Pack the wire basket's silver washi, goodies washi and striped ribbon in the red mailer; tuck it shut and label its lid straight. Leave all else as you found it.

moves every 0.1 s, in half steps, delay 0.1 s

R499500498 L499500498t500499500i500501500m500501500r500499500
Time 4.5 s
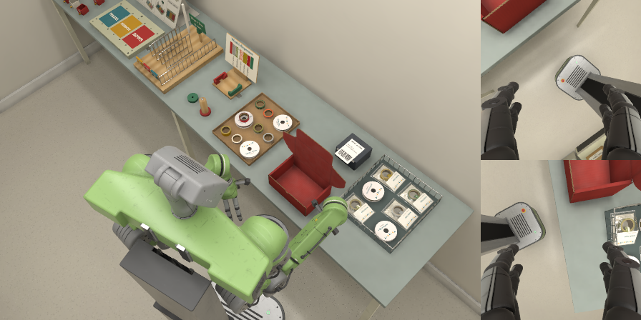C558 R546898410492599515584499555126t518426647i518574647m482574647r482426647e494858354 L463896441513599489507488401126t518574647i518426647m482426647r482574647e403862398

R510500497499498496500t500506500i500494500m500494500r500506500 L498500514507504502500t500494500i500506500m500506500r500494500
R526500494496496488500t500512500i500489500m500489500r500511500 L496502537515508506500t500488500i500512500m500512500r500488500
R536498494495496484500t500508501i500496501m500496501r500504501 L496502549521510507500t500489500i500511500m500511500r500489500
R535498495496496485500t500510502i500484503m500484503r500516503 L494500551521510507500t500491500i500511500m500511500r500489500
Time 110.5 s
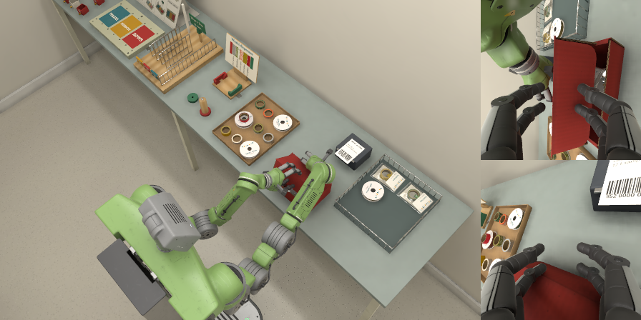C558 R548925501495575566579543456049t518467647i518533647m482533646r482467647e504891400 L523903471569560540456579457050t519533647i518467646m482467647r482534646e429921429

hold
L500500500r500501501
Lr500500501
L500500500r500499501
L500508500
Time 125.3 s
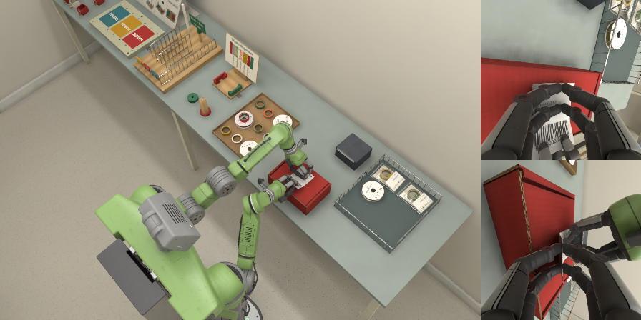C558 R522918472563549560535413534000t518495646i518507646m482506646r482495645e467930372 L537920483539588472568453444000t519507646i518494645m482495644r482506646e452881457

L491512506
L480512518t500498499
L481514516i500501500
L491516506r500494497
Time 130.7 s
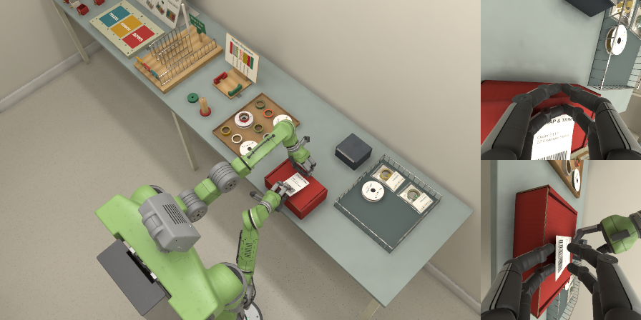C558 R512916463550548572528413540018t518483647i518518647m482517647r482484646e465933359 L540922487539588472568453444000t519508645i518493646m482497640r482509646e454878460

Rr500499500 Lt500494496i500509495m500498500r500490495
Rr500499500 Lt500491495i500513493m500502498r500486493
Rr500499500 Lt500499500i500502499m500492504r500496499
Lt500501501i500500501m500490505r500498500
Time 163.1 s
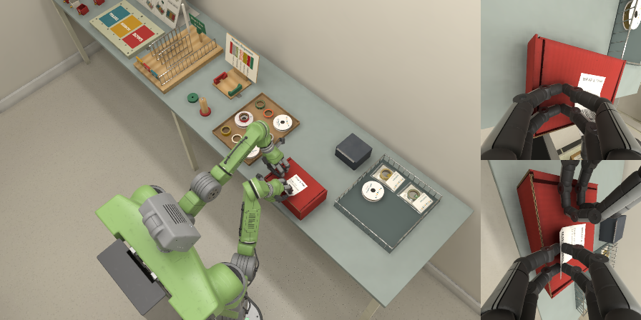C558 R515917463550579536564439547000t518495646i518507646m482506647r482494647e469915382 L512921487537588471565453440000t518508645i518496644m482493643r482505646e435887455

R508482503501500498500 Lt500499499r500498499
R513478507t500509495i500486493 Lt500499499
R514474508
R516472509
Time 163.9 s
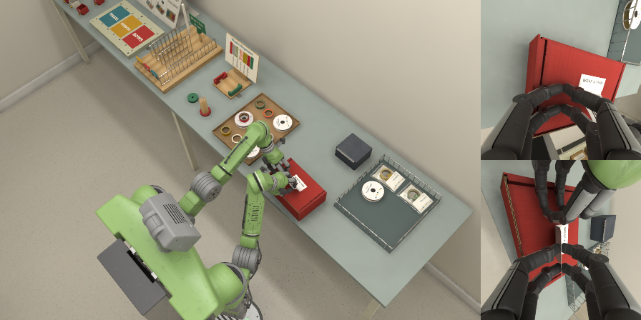C558 R520906467551578537563437546000t518495645i518506646m482506647r482495647e473908388 L513921487537588470565453440000t518509645i518496644m482493643r482506646e435887455

R516470509501500498500 Lr500497499
R516468509501500498500
R510464507504500495500
R505462504506500492500
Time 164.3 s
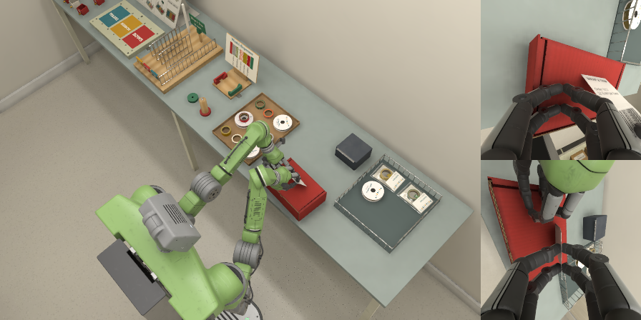C558 R523900469552577537562436545000t518495645i518506646m482506647r482495647e474904392 L513921487537588471565453440000t518509645i518496644m482493643r482506646e435887455

R497470498513498485500 Lm500499501
R493484493519498477500
R493502493520496472500
R492512494521496471500
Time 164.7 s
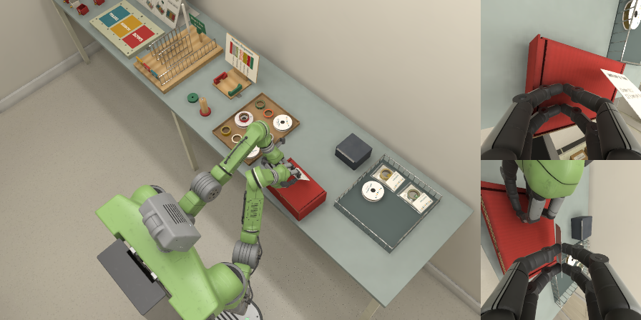C558 R523894469561565546552424538000t518495645i518506646m482506647r482495647e471911388 L513921487537588470565453440000t518509645i518496644m482493643r482506646e435887455

R494520495523496472500
R494522495523496472500
R496524495523498472500
R495528494523498472500
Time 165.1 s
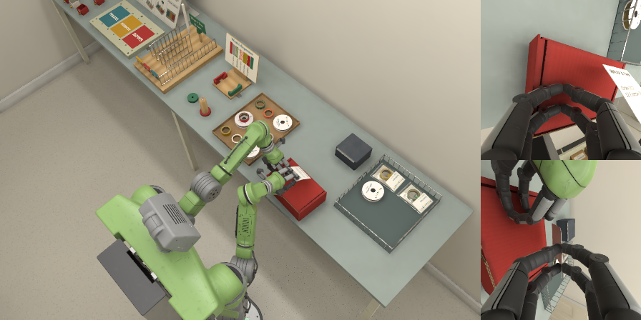C558 R522898468571543557534410526000t518495645i518506646m482506647r482495647e466925376 L513921487537588470565453440000t518509645i518496644m482493643r482506646e435887455

R496528495521496474500 Lt500498500
R495526496520496475500 Li500499501
R497520498515498479500 Lr500496499
R497514498511498485500
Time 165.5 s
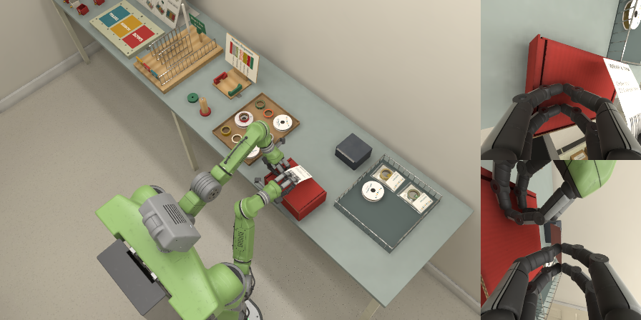C558 R521902468575522563517402514000t518495645i518506646m482506647r482495647e464933366 L513921487537588471565453440000t519509645i518496644m482493643r482506646e435887455

R498508499
hold
L500508497
hold
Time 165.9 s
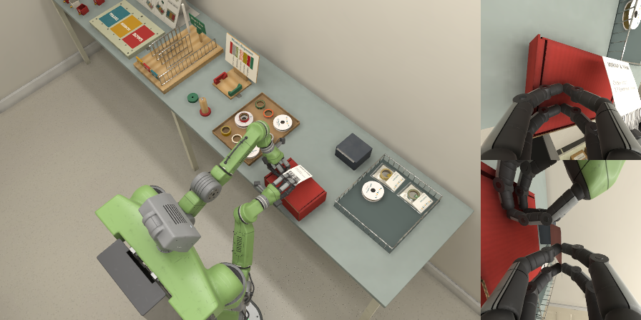C558 R521904468575514564511401509000t518495645i518506646m482506647r482495647e463935362 L513921487537588471565453440000t519509646i518496644m482493643r482506646e435887455

hold
R500508497500502500500
R498518496
R495528496500504500500t500508496m500482490
R495532496500506500500
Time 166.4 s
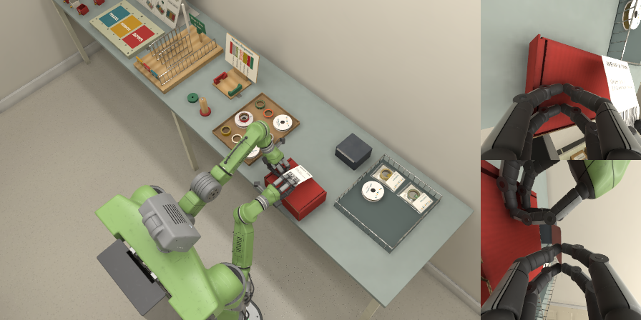C558 R521907467576514563511401509000t518495645i518506646m482506647r482495647e463936361 L513921487537588471565453440000t519509646i518496644m482493643r482506646e435887455

R498532496
R500530497499500502500
R498524496493500510500
R495518496486500519500
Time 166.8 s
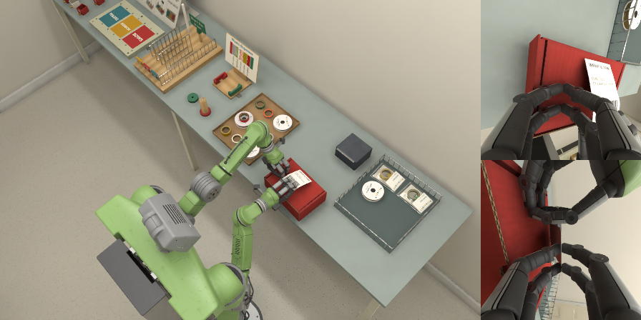C558 R520914467577516561512401510000t518495645i518506646m482506647r482495647e462937360 L513921487537588471565453440000t519509646i518496644m482493643r482506646e435887455

R494514495480500525500
R495512496479500526500
R497508498480500525500
R498504499482500522500i501487494r501517491
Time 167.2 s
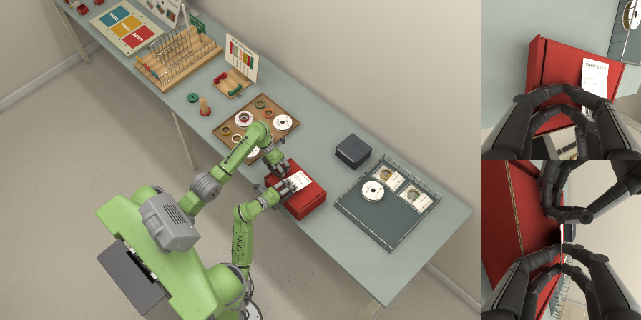C558 R519917466572538558530407524000t518495646i518506646m482506647r482495647e464933366 L513921487537588471565453440000t518509646i518496644m482493643r482506646e435887455

R498502499487500518500
R500502497491500513500
hold
hold
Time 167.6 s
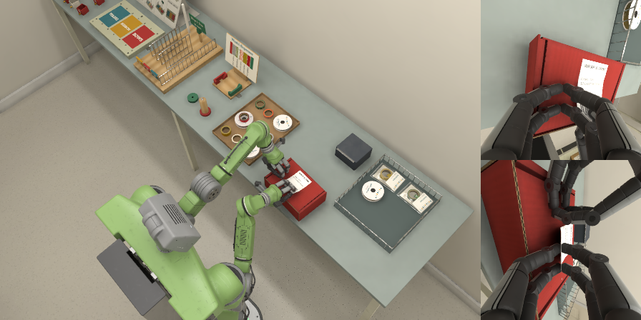C558 R519919466567551554540414532000t518495646i518506646m482506647r482495647e465930369 L513921487537588471565453440000t518509646i518496644m482493643r482506646e435887455

R500498497499500502500
hold
hold
L501500498i500498501
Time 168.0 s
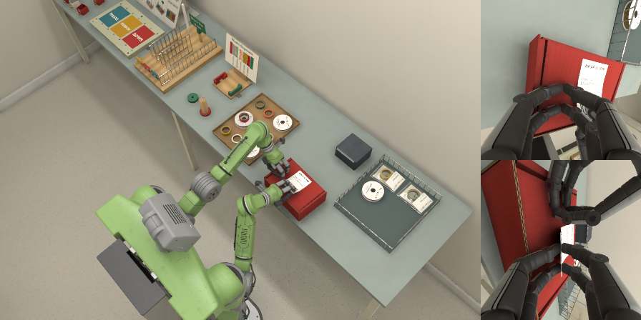C558 R519919466567552553541415532000t518495646i518506646m482506646r482495647e465930370 L513921487537588471565453440000t519509646i518496644m482493643r482506646e435887455

L501490498500500503500
L503478500503502502500m500500501
L503470500503502502500t500496498i500503498m500503499r500495497
R498498499 L501470498503502502500t500492496i500509495m500510496r500489494
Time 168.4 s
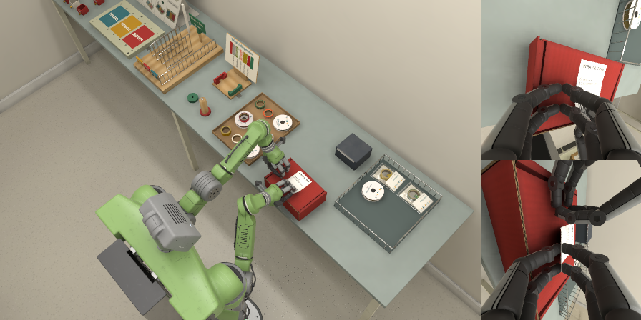C558 R519919466567552553541415532000t518495646i518506646m482506646r482495647e465930370 L513919487535589471565454439000t519508645i518494645m482491644r482505646e436884455

L501478498t500490495i500512494m500513494r500486493
L501488498502500501500t500497499i500503499m500504499r500496498
Lt500501500i500500501m500500501r500499500
Li500500501
